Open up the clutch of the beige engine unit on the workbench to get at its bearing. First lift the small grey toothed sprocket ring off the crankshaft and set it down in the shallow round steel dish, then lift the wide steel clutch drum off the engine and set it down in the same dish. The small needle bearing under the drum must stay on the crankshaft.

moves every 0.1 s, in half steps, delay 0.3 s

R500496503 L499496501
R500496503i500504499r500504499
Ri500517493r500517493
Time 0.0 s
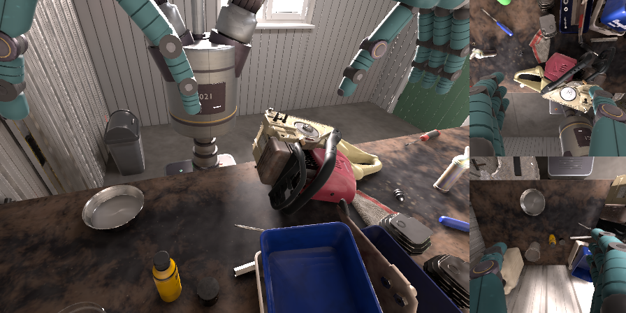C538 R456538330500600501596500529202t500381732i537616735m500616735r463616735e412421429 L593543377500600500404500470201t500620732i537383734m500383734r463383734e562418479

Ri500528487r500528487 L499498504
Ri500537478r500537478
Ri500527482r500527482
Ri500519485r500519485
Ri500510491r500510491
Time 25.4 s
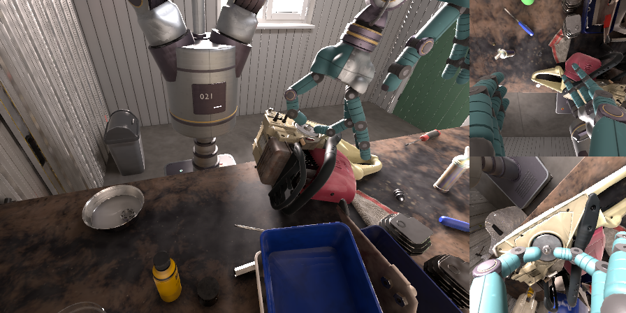C538 R559588397473596497587524458025t500472708i537659712m500525710r463664706e497445443 L621543386500600500404500471201t500619732i537383734m500383734r463383734e571421481

Rt500503500m500495500
Rt500500499m500498499r500499501
Rt500501498i500495504m500496497r500495505
Ri500491507r500491508
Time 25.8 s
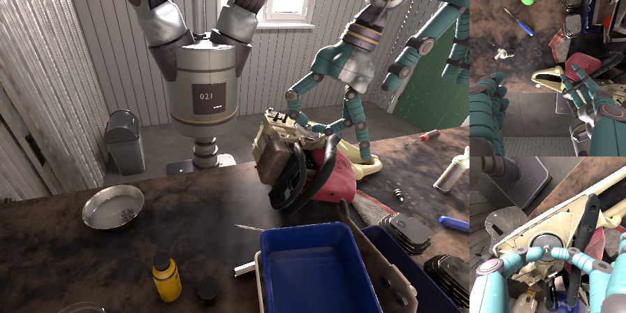C538 R559588397473596497587524458015t500476708i537664707m500519711r463664706e497445443 L621543386500600500404500471201t500619732i537383734m500383734r463383734e571421481

Rt500503498i500490508m500495498
Rt500504499i500492506r500496503
Ri500493506m500495498r500496503
Ri500492506m500494498r500494504
Rt500505498i500491506m500493497r500492506
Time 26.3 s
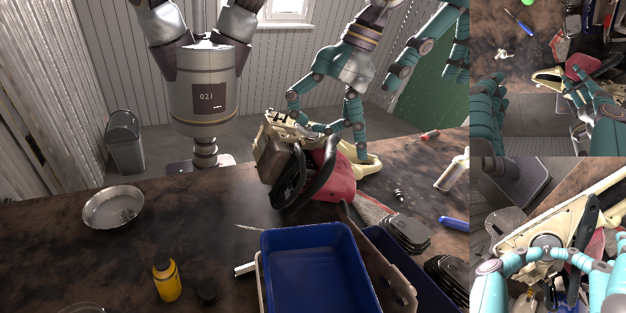C538 R559588397473596497587524458014t500476707i537656713m500518710r463657713e497445443 L621543386500600500404500471201t500619732i537383734m500383734r463383734e571421481

R497496500i500493505m500492497r500491506
R499494501i500492505m500491496r500491506
R499490501t500506497i500493504r500492505
R500486503t500507496i500494503m500490495r500492505
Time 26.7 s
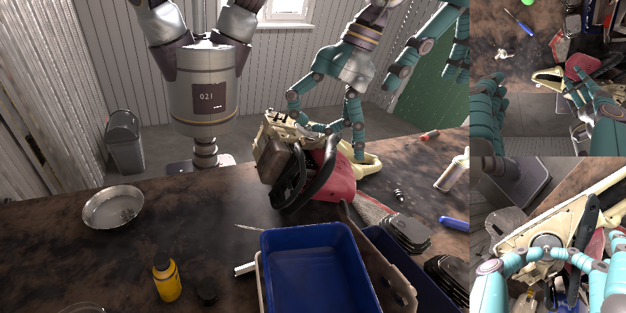C538 R559588397473596497587524458014t500477708i537647720m500518710r463651718e497445443 L621543386500600500404500471201t500619732i537383734m500383734r463383734e571421481

R501482501t500508496i500493504m500489495r500492504
R503480503i500493504r500493504
R503476503i500493504m500488494r500492504
R503472503t500508495i500493503m500487493r500492504
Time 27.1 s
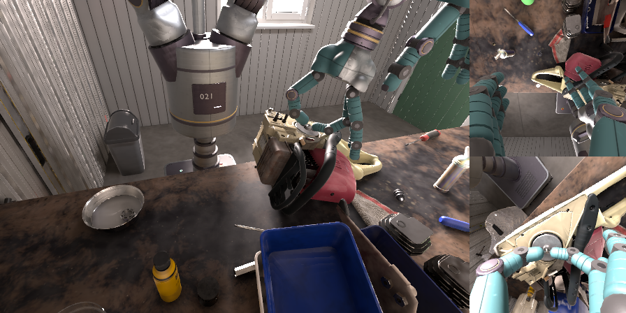C538 R559587397473596497587524458013t500477708i537638726m500518711r463640724e497444443 L621543386500600500404500471201t500619732i537383734m500383734r463383734e571421481

R503470503
R506468503i500495502r500495502
R506466503
R506468503r500497501
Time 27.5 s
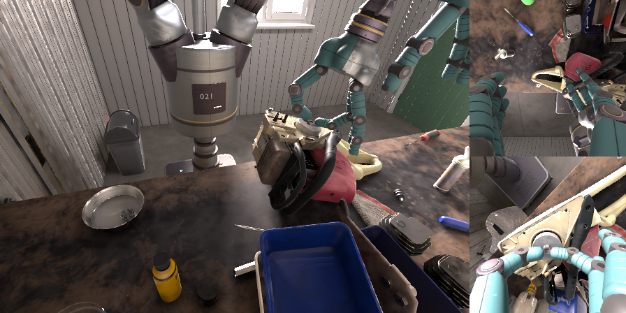C538 R561583397473596497587524458013t500477709i537630730m500518711r463631729e496443444 L621543386500600500404500471201t500619732i537383734m500383734r463383734e571421481

R501478501
hold
hold
hold
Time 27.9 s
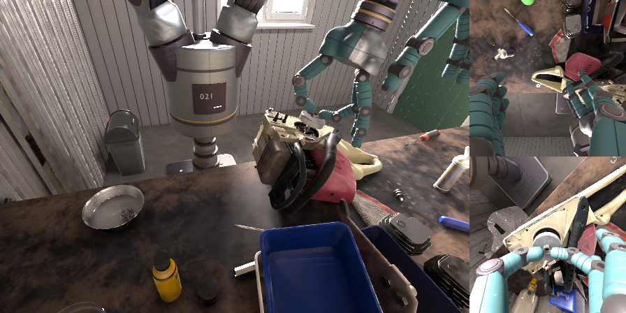C538 R562577397473596497588523458013t500477709i537625732m500518711r463626731e496441445 L621543386500600500404500471201t500619732i537383734m500383734r463383734e571421481

hold
R501480501
R506462503
R506442503
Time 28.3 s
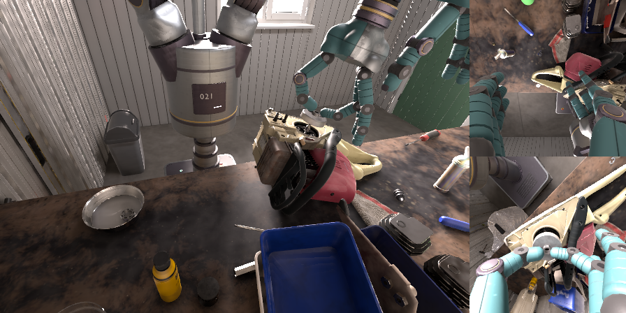C538 R562576397473596497587524458013t500477709i537625732m500518711r463625732e496441445 L621543386500600500404500471201t500619732i537383734m500383734r463383734e571421481

R497432500501498499500
R469428489
R440430478501498496500
R413450471
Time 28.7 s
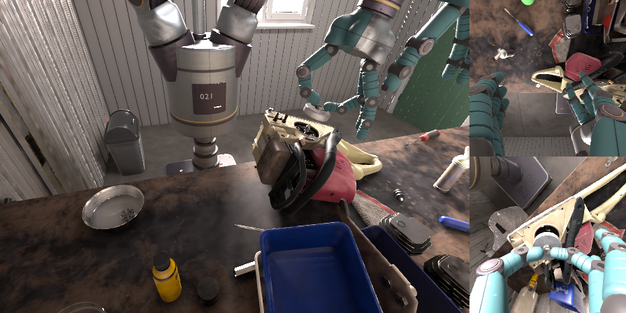C538 R564569397473596497587524458013t500477709i537625732m500518711r463625732e495440447 L621543386500600500404500471201t500619732i537383734m500383734r463383734e571421481

R396474469501500496500 Lt500501500
R394490469501500496500
R394494469503498497500
R394496469501498499500
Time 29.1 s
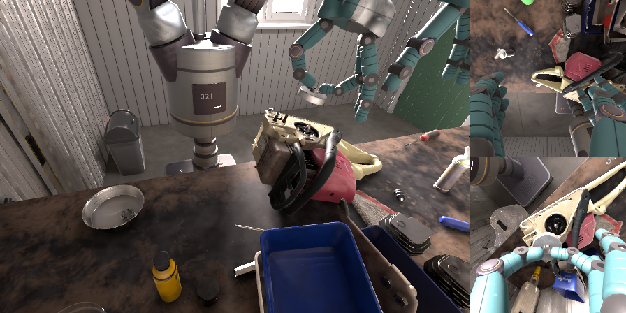C538 R553557393475597497589521459013t500477709i537625732m500518711r463624732e483429446 L621543386500600500404500470201t500619732i537383734m500383735r463383735e571421481

R392496467501498499500
R394494469501498496500
R394494469501498496500
R391494469501498496500
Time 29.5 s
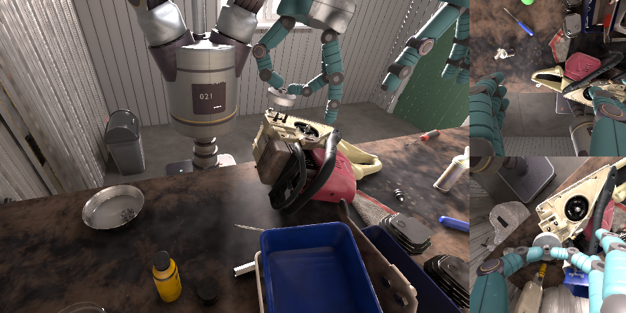C538 R531556386479598497590518461013t500477709i537625732m500518711r463624732e465420444 L621543386500600501404500471201t500620732i537383735m500383734r463383734e571421481

R391496469503498497500
R392496467503500497500
R394496469501500496500
R394496469501498496500
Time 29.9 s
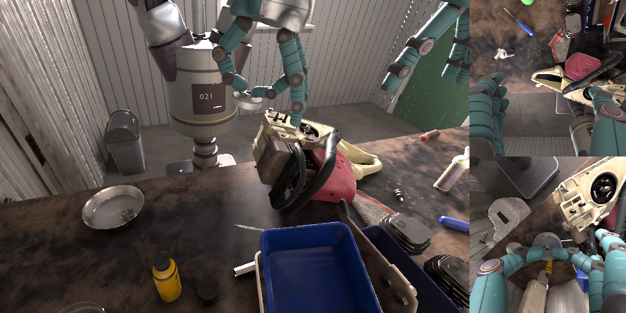C538 R509556380484599497592514463013t500477709i537625732m500518711r463624732e447414444 L621543386500600500404500471201t500620732i537383734m500383734r463383734e571421481

R394498469501498496500
R394500469501498496500
R394506469500498497500
R394512469500498497500
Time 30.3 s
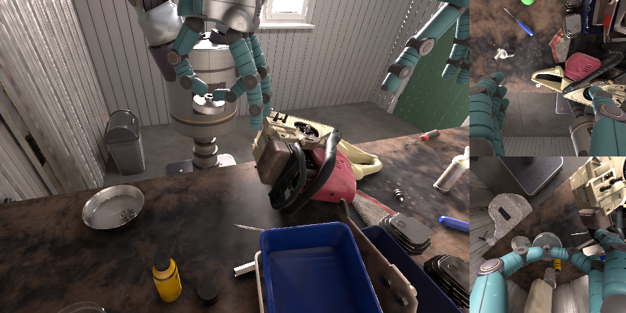C538 R487556373488599499593511465013t500477709i537625732m500518711r463624732e431411444 L621543386500600500404500471201t500620732i537383734m500383734r463383734e571421481

R395520470500498497500
R398528470500500497500
R401536470500500497500
R406548473500498497500
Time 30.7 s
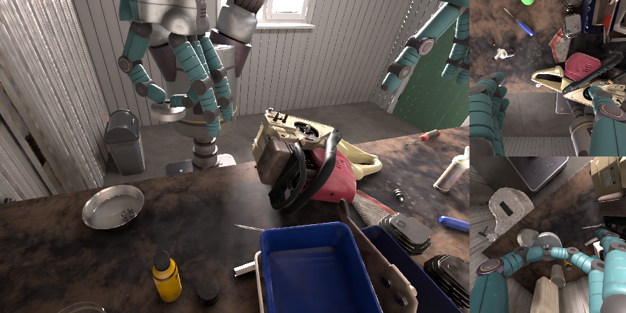C538 R465558366492600499594507467013t500477709i537625732m500518711r463624732e417410444 L621543386500600500404500471201t500620732i537383734m500383734r463383734e571421481

R415560476499498496500
R425570480499498496500e485530461
R433578482
R445588485499500499500
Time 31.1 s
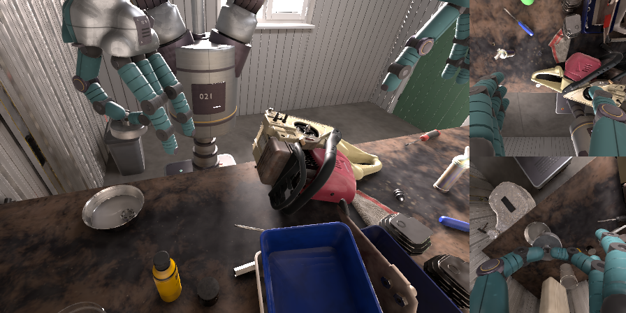C538 R447565360495600500595505468013t500477709i537625732m500518711r463624732e409413441 L621543386500600500404500471201t500620732i537383734m500383734r463383734e571421481

R456594488499500499500
R466592492497498497500
R474586495
R480574497
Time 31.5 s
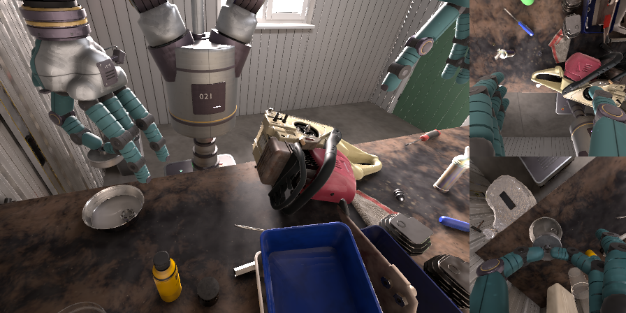C538 R430584355499600501595502469013t500477709i537625732m500518711r463624732e405420432 L621543386500600500404500471201t500620732i537383734m500383734r463383734e571421481

R484560499
R489542500
R494528500
R497512500
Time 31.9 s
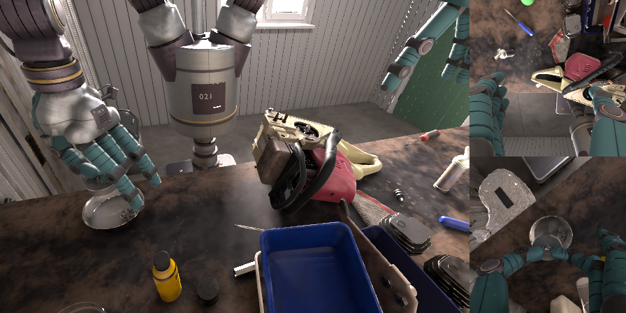C538 R424602353500600502595500470013t500477709i537625732m500518711r463624732e403430421 L621543386500600500404500471201t500620732i537383735m500383735r463383735e571421481

hold
hold
hold
hold
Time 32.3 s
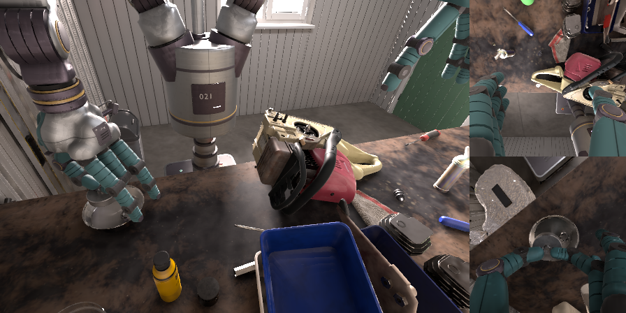C538 R422611352500600501595500470013t500477709i537625732m500518711r463624732e404434417 L621543386500600500404500471201t500620732i537383735m500383734r463383734e571421481

hold
R501496501
R503496503
hold
hold
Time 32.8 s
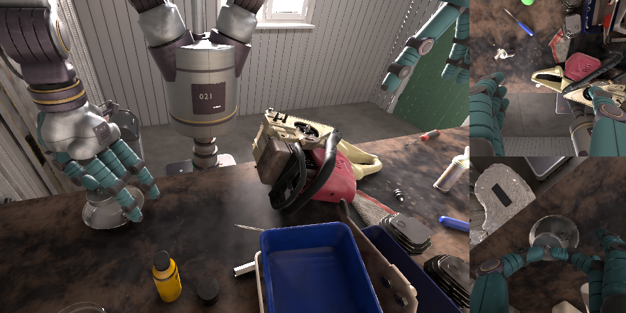C538 R422611352500600500595500470013t500477709i537625732m500518711r463624732e404434418 L621543386500600500404500471201t500620732i537383735m500383734r463383734e571421481

hold
R499504501
R497512503
R497522503
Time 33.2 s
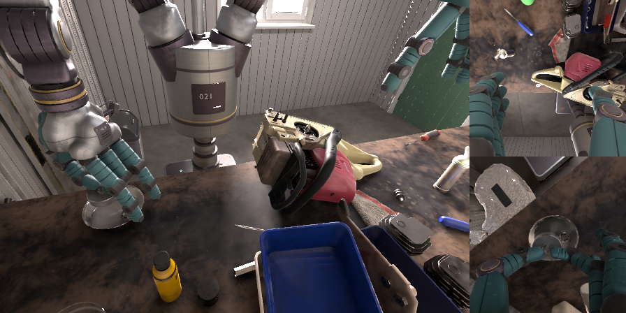C538 R422611353500600500595500470013t500477709i537625732m500518711r463624732e404434418 L621543386500600500404500471201t500620732i537383734m500383734r463383734e571421481

R497526503
R496530504
R497530503
R497528503
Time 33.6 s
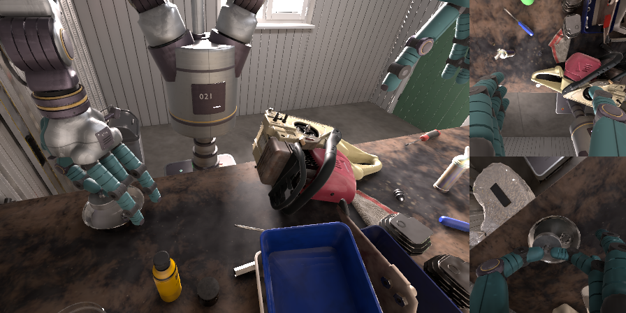C538 R422615352500600500595500470013t500477709i537625732m500518711r463624732e404436416 L621543386500600500404500471201t500620732i537383735m500383734r463383734e571421481

R500524503
R500516503
R500512503
R499506501
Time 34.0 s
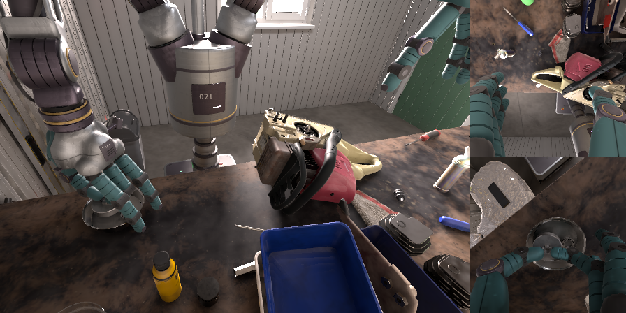C538 R422622353500600501595500470013t500477709i537625732m500518711r463624732e405441412 L621543386500600500404500471201t500620732i537383735m500383735r463383735e571421481

R499502501
R499500501
hold
hold
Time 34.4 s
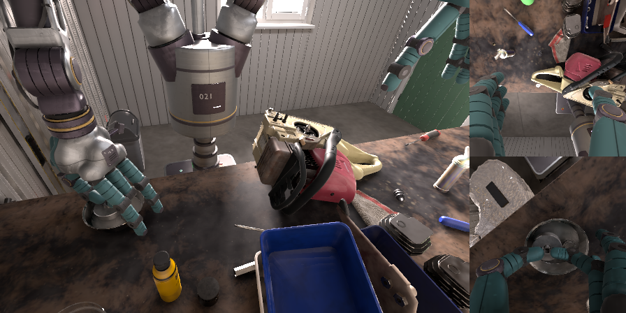C538 R422625353500600500595500470013t500477708i537625732m500518711r463624732e405443410 L621543386500600500404500471201t500620732i537383735m500383734r463383734e571421481

R499496501
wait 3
R500498503t500505497m500492496
Rt500501500m500499500
Rt500499500m500501500
Rt500498500m500502500
Rt500497500m500503500
Rt500496500m500503500
R499496501t500498500i500515493m500504500r500515493
Ri500526486r500526485
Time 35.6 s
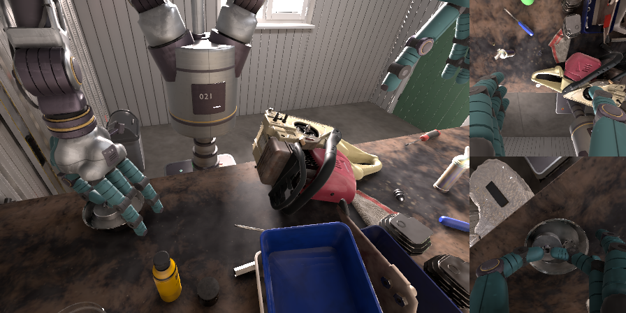C538 R422625353500600500595500470014t500476708i537625732m500519711r463624732e406443410 L621543386500600500404500471201t500620732i537383734m500383734r463383735e571421481

Ri500526485r500526485
Ri500519487r500523484
R500494503t500501500i500512491r500515489
R500488503i500508493r500510492
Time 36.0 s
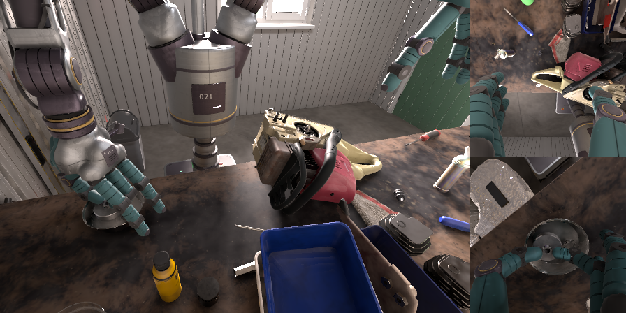C538 R422625353500600500595500470021t500473708i537639726m500523711r463638726e405443410 L621543386500600500404500471201t500620732i537383735m500383735r463383735e571421481

R499478501i500506494r500505495
R499468501i500506494
R500456503t500496500m500504500r500502498
R500440503t500490500i500504497m500510500
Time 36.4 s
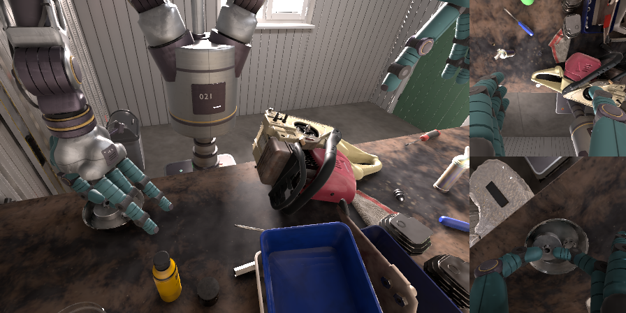C538 R422625353500600500595500470022t500474708i537657713m500524711r463661709e405442411 L621543386500600500404500471201t500620732i537383734m500383734r463383735e571421481

R499426501t500486503m500514504
R499418501t500488505i500506494m500513507
R500420503i500505495
R500428503
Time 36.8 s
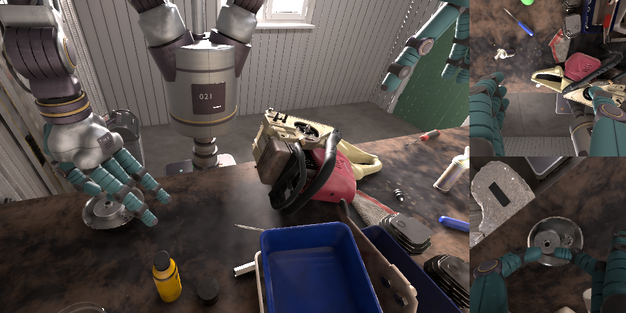C538 R422616353500600500595500470028t500471708i537657713m500527711r463664706e404437415 L621543386500600500404500471201t500620732i537383734m500383734r463383734e571421481

R499442501
R499456501
R499468501
hold
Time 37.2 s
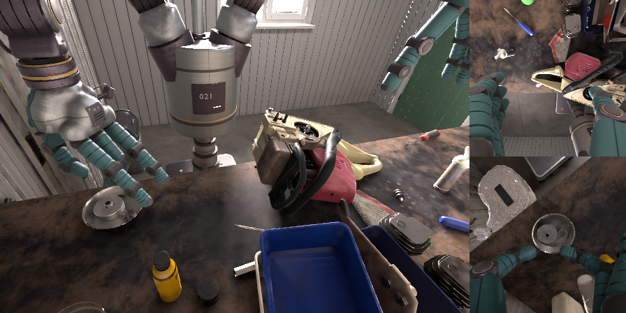C538 R422600353500600499595500470053t500459713i537663707m500540718r463664706e401427424 L621543386500600500404500471201t500620732i537383735m500383734r463383734e571421481

Rt500499500
hold
hold
hold
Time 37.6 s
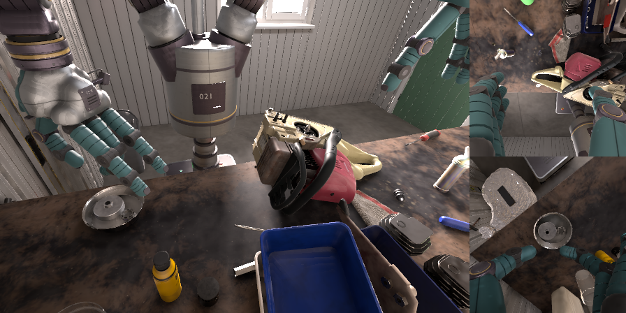C538 R422593353500600500595500470053t500459714i537664707m500540718r463664706e400424428 L621543386500600500404500471201t500620732i537383734m500383734r463383734e571421481

hold
hold
hold
hold
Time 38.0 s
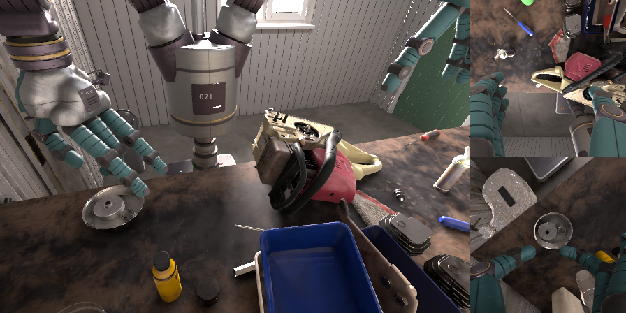C538 R422593353500600500595500470054t500458714i537664707m500540718r463664706e401425428 L621543386500600500404500471201t500620732i537383734m500383734r463383734e571421481

hold
hold
hold
hold
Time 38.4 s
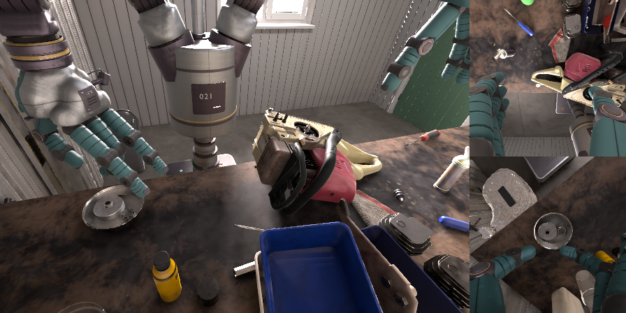C538 R422593353500600500595500470054t500458714i537664707m500540718r463664706e401425428 L621543386500600500404500471201t500620732i537383734m500383734r463383734e571421481

hold
hold
hold
hold
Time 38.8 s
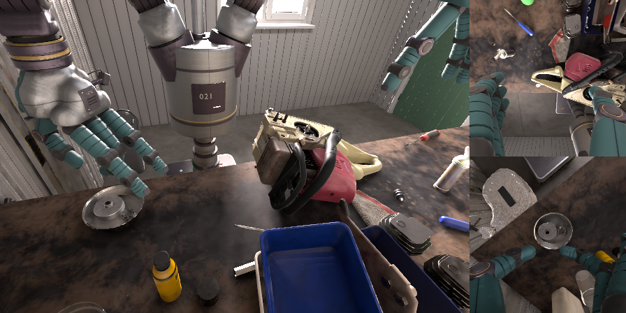C538 R422593353500600500595500470054t500458714i537664707m500540718r463664706e401425428 L621543386500600500404500471201t500620732i537383734m500383734r463383734e571421481

done
